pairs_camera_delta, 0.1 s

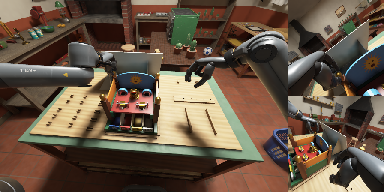R 209 -62 469, -37 76 53, -44 -65 62, 30, tips 17 23 123, 26 70 125, 6 70 125, -13 40 66. L -161 -130 564, 5 46 88, -7 88 -46, 19, tips 16 -29 122, 25 -62 124, 6 -66 125, -14 -43 56. Base. Head 3 46. Camera 541, 0 -70 -72

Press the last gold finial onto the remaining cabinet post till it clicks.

R: position x=+0 y=+0 z=+0 grip=-1 thumb thumb_x=+0 thumb_y=+0 thumb_z=+0 index index_x=+0 index_y=+0 index_z=+0 middle middle_x=+0 middle_y=+0 middle_z=+0 ring ring_x=+0 ring_y=+0 ring_z=+0 | L: position x=+0 y=+0 z=+0 rotation rx=+0.0 ry=+0.0 rz=+0.1 grip=+16 thumb thumb_x=+1 thumb_y=+9 thumb_z=+1 index index_x=+1 index_y=-8 index_z=+0 middle middle_x=+0 middle_y=-6 middle_z=+0 ring ring_x=+0 ring_y=+1 ring_z=+4 | base forward=+0 left=+0 turn_left=+0.0 | head pan=-0.1 tilt=+0.0
